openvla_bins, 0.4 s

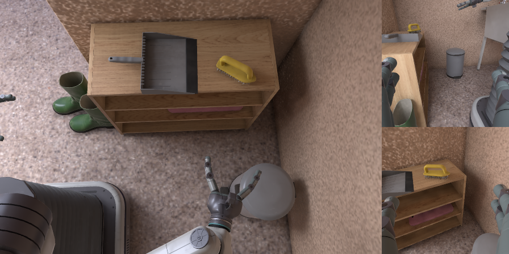R 120 121 845, 27 -79 55, 96 29 -4, 126, tips 0 -75 146, 12 74 147, -12 74 147. L -658 -34 1031, 99 12 6, -11 97 -21, 126, tips 0 75 145, 12 -74 147, -12 -74 147. Camera 1676, 2 -27 -96

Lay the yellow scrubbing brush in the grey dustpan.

127 136 155 128 128 128 255 128 128 128 128 128 128 128 128 128 127 136 155 128 128 128 255 128 128 128 128 128 128 128 128 128
